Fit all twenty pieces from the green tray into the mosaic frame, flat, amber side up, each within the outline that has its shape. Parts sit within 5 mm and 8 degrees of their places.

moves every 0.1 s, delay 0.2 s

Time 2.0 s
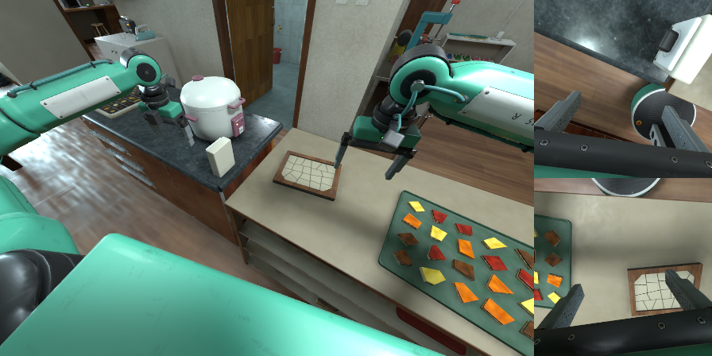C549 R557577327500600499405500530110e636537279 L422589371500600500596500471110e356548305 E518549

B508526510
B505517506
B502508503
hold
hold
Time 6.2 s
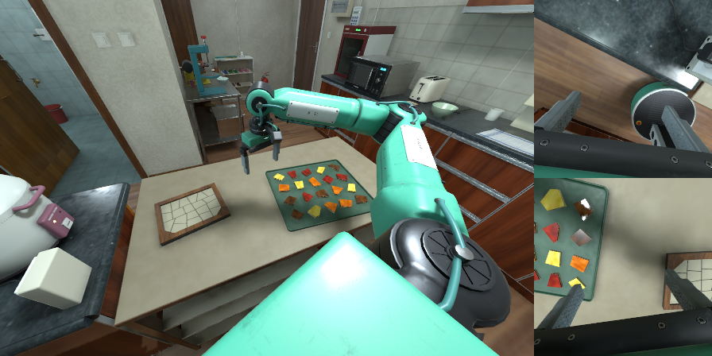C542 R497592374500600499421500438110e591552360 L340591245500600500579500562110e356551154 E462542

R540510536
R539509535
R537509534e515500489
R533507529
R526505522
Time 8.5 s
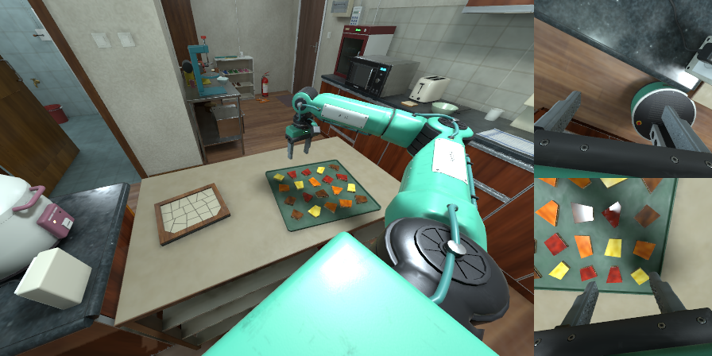C543 R530603401500600500407500463057e608556349 L340591246500600500579500562110e356551154 E463542

R506513490500535501500
R506514490501535501500
R506514490501535500500
R506514490500535500500
R506514490500535501500
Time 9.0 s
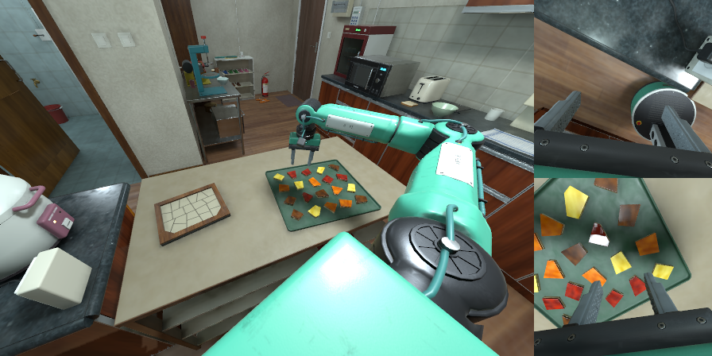C542 R533611396500600500404500527057e612557346 L340591246500600500579500562110e355551154 E463542

R506514490500535500500
R506513490500535500500
R506513490500536500500
R505514490501536501500
R506514490501535500500
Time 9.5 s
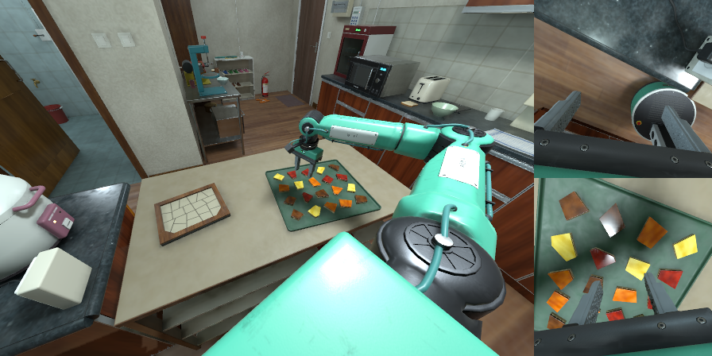C542 R536619392500600499441501580057e615558343 L340591246500600500579500562110e355551154 E463542

R506513491500535500500
R506514490500535500500
R506514490500535501500
R506514490500535500500
R506513490501535500500
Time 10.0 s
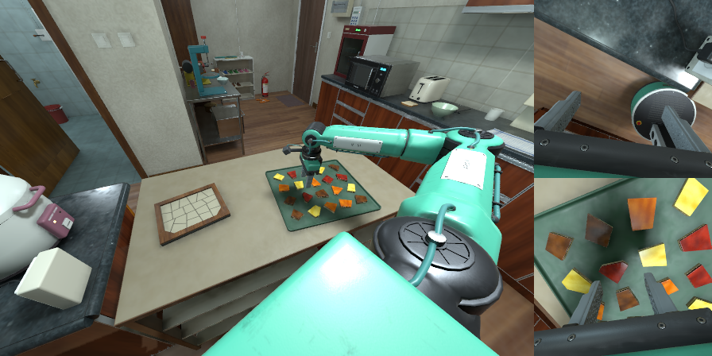C542 R539627387500600500502500600057e618558340 L340591246500600500579500562110e355551154 E463542

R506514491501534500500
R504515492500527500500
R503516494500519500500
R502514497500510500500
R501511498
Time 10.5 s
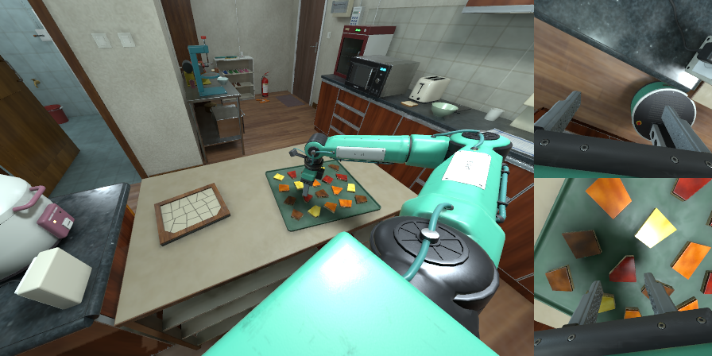C542 R541636383500600500553500585057e620558338 L339591246500600500579500562110e355551154 E462542

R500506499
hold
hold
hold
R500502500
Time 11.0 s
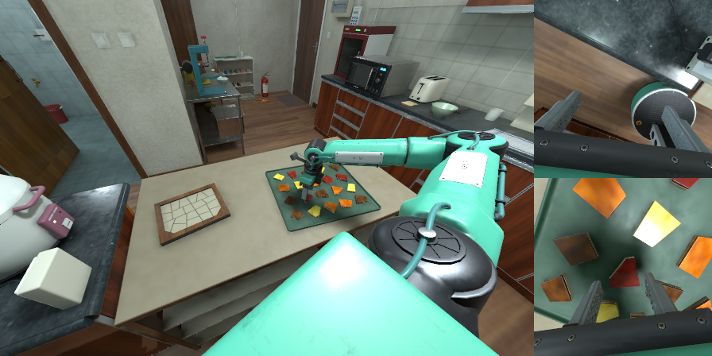C542 R541639383500600500555500583057e619558338 L340591246500600500579500562110e355551154 E463542

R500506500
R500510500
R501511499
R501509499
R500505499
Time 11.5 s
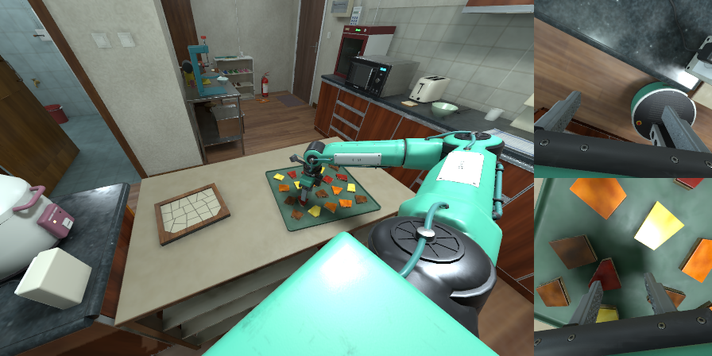C542 R541643383501600500555500583057e619559339 L340591246500600500579500562110e355551154 E463542

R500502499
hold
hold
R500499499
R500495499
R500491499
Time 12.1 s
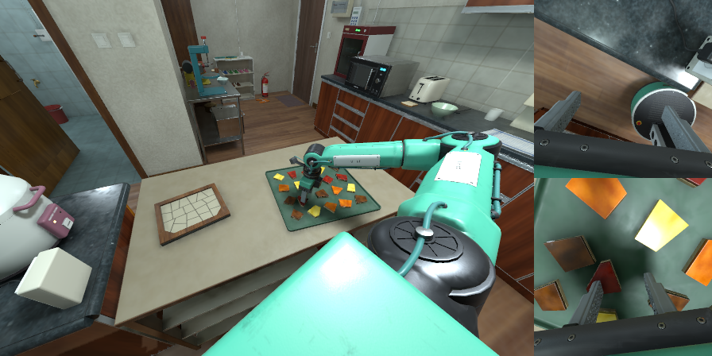C542 R541644383500600500555500583057e618559340 L339592246500600500579500562110e355551154 E463542

R501488499
R501490500
R501493500
hold
R500498499
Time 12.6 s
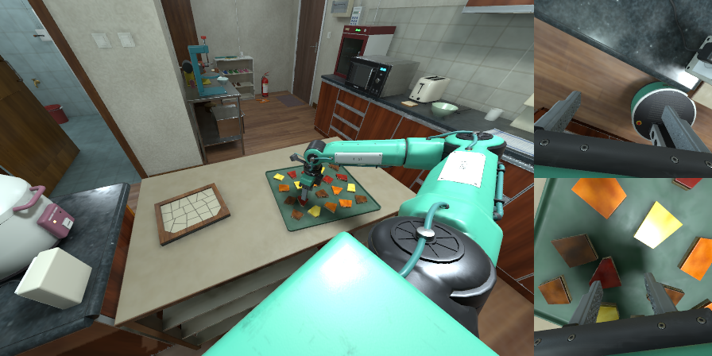C542 R541640383500600500555500583057e619559339 L340591246500600500579500562110e355551154 E462542

hold
hold
R498499497500498501500
R494499493500497501500
R490499490500495500500
R488499488500493500500
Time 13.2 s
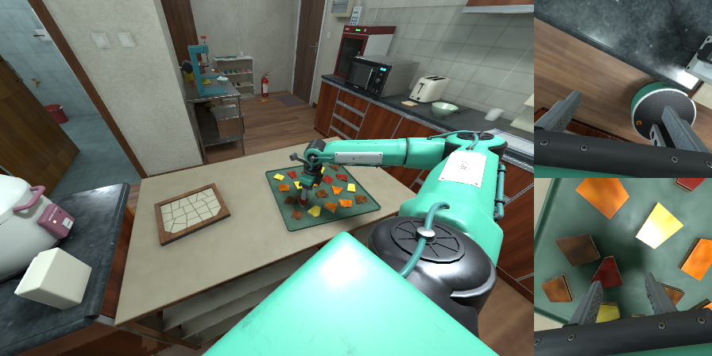C542 R540640382500600500553500585057e619559339 L339591246500600500579500562110e355551154 E463542

R490500490500494500500
R494500493500497500500
R498499496
hold
hold
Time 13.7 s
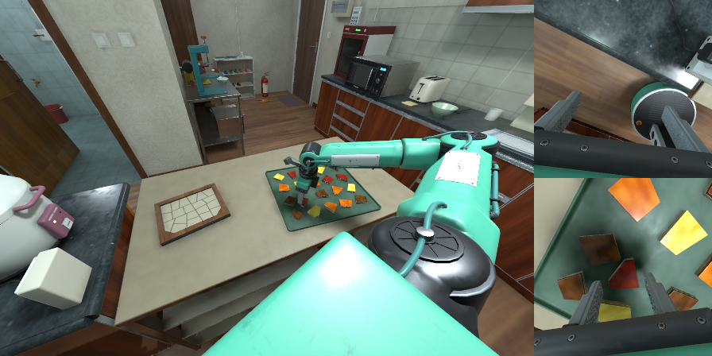C542 R536640378500600500546500589057e618560340 L340591246500600500579500562110e355551154 E463542

hold
R500503500
R500506500
R500509499
R501510499
R501508499
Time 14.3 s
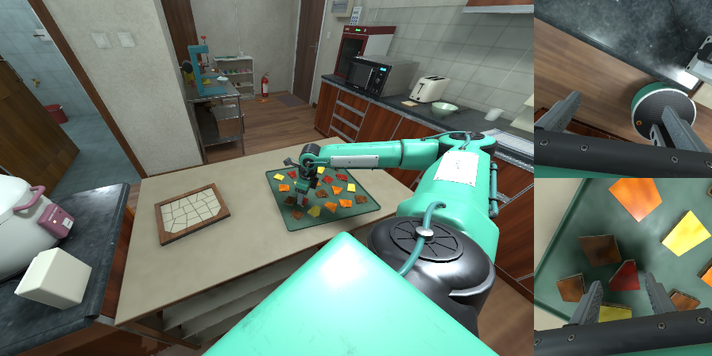C542 R536642378500600500546500589057e617560341 L340591246500600500579500562110e355551154 E463542

R500505499
R500502499
hold
hold
hold
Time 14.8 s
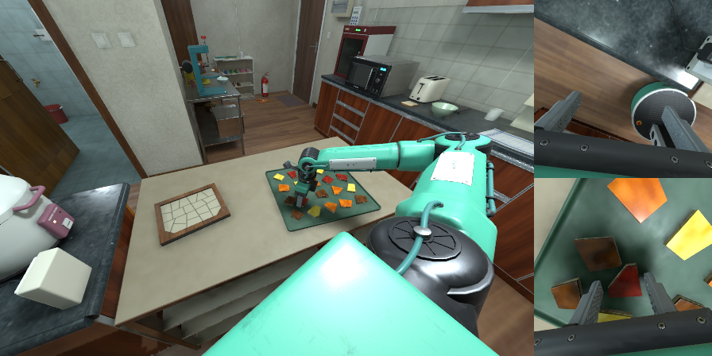C542 R536645378500600500547500589057e617561341 L340591246500600500579500562110e355551154 E463542

R501499499500500500460
R501499499500500500460
R500499499500500500460
R500499499500500500490
R500499500500500500490
R501499500501500500490
hold
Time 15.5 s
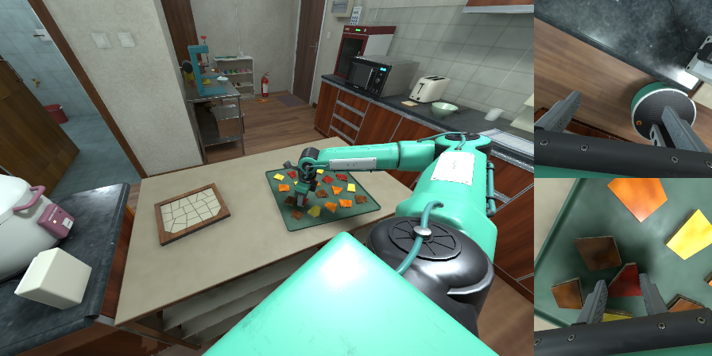C542 R536645378500600500547500589044e617561341 L340591246500600500579500562110e355551154 E463542

hold
hold
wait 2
R500492499
R498484499500498500500
R487478497500489500500
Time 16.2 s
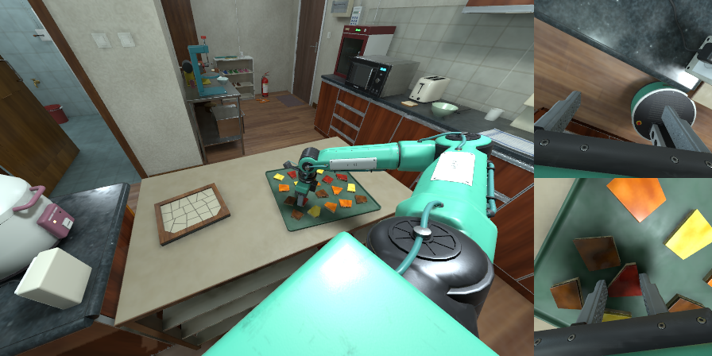C542 R536644378500600500546500589044e617560341 L340591246500600500579500562110e355551154 E463542

R475476495499478500500
R466480494500471500500
R461486494500468500500
R460491493500467500500e471506524
R460492493500466500500
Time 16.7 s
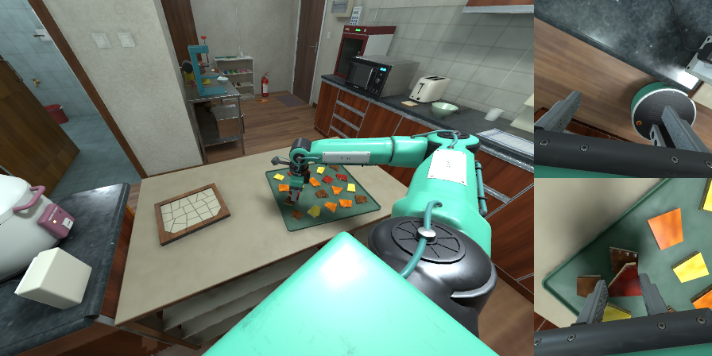C542 R522634376500600500508500600044e610563348 L339591246500600500579500562110e355551154 E463542

R461492493500466500500
R461494493500467500500
R460495493500467500500
R460496493500467500500
R461497493500466501500
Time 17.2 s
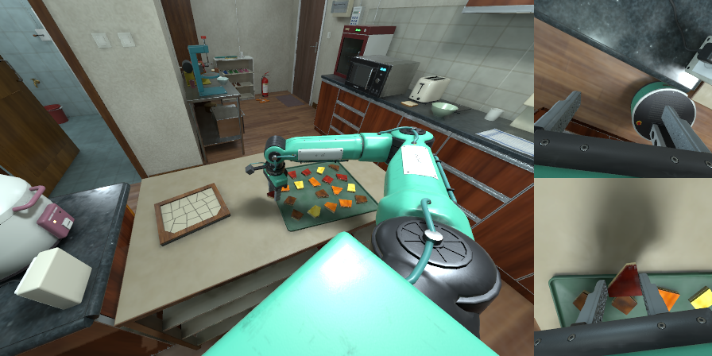C542 R500630372500600500448500585044e592566359 L340591246500600500579500562110e356551154 E462542

R461497493500466501500e461501516
R461497493500467500500
R460498493500467500500
R461499493500466500500
R461500493500466500500
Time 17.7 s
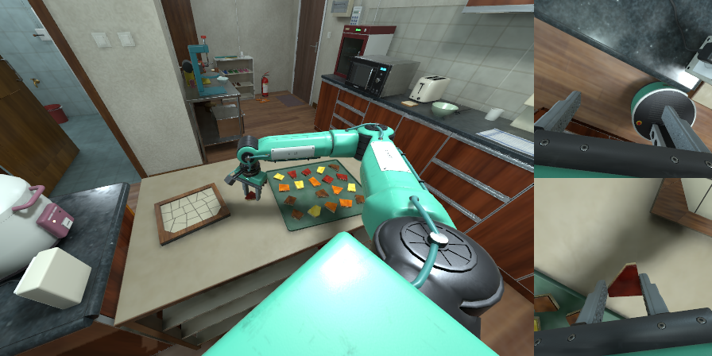C542 R479629368500600500408500538044e572567367 L340591245500600500579500562110e356551154 E463542

R461501493500466501500
R461502493500467501500
R461504494501467501500
R462506494501468500500
R468509494500472500500
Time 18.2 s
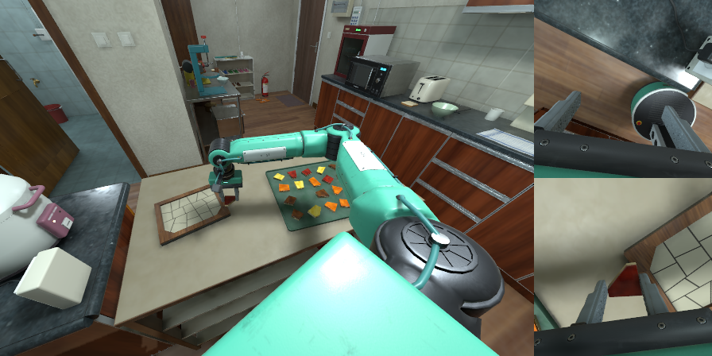C542 R458630365500600500403500477044e551569370 L340591245500600500579500562110e356551154 E462542

R475511495500477500500
R486512497500487501500
R495511498500495501500
R501506500
R502501500
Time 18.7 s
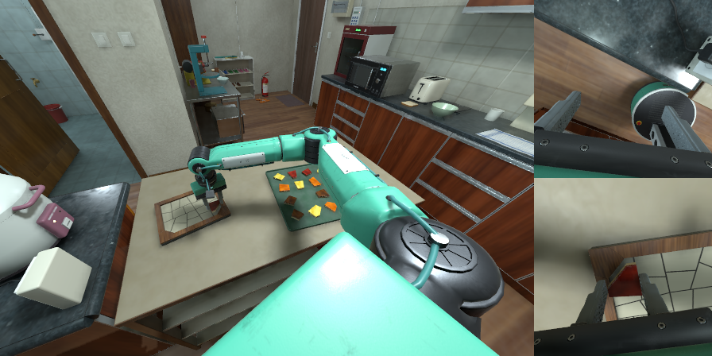C542 R446636363500600500416500446044e539572369 L340591245500600500579500562110e356551154 E463542

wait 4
R502499500
hold
R502499500
hold
hold
R502501500
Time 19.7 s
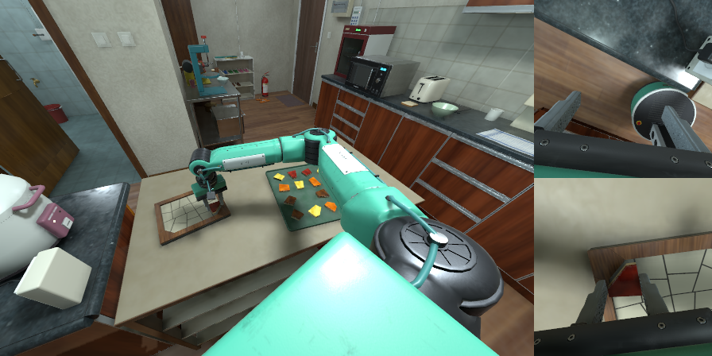C542 R446637363500600500416500446044e539572369 L340591245500600500579500562110e356551154 E463542

R502502500
R501504500
R501505500
R501505500
R501504500
R502504499
